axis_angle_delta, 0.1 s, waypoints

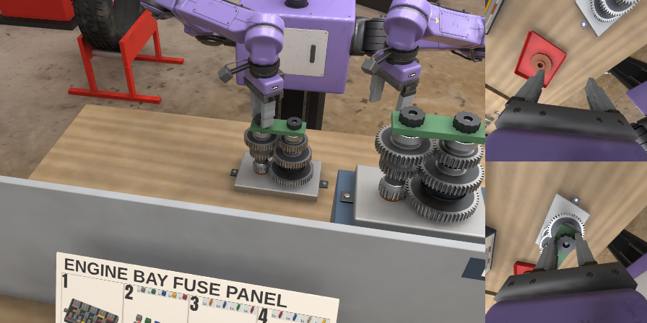R 477 -33 993, 0 -1 -100, -78 -62 0, 35. L 452 247 1038, 0 0 -100, -82 -57 0, 80. Base. Camera 1388 94 1662, -74 -14 -66, -18 98 -1

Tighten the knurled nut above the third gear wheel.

right position: -0.1 0.0 0.0; rotation: 0.00 -0.01 -1.00 37.0; gripper: 0.0
left position: 0.0 0.1 0.0; rotation: 0.18 -0.32 0.93 0.8
base: 0.0 0.0 0.0
